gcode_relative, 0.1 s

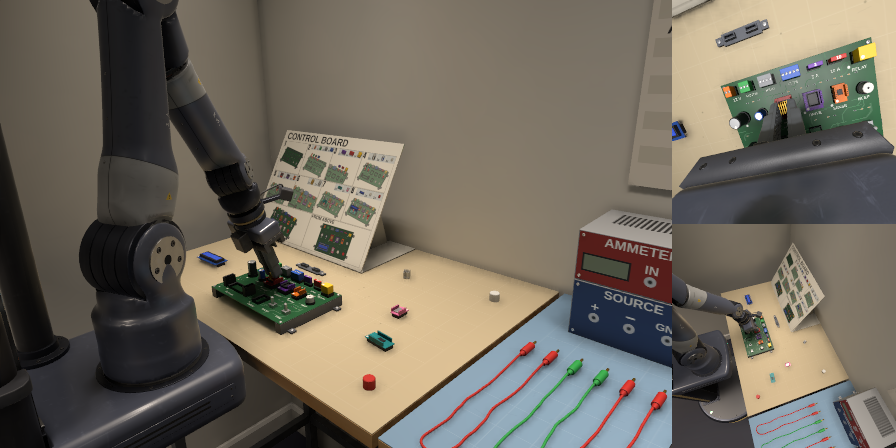R 357 93 908, 33 0 -94, 0 -100 0, 12. Base. Camera -193 -690 1315, 65 69 -32, 72 -69 -4

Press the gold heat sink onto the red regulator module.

G91 G1 X-0.2 Y-0.1 Z-2.7 A0.0 B0.0 C0.0 S0.0
